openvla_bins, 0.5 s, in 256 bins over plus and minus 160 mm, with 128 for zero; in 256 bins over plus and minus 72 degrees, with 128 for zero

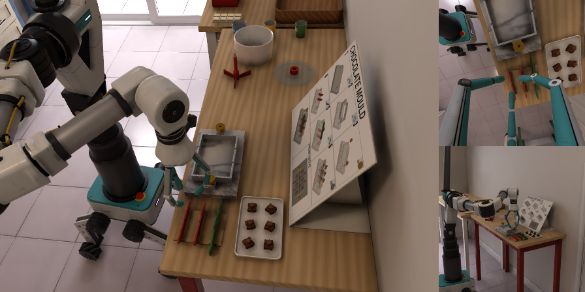R -80 114 924, 8 67 74, 59 56 -58, 39, tips 0 -26 199, 23 13 199, -23 13 199. Base. Camera 847, -8 -67 -74

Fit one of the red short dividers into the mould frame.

129 127 129 128 128 128 57 128 128 128 128 128 128 128 128 128 120 115 128
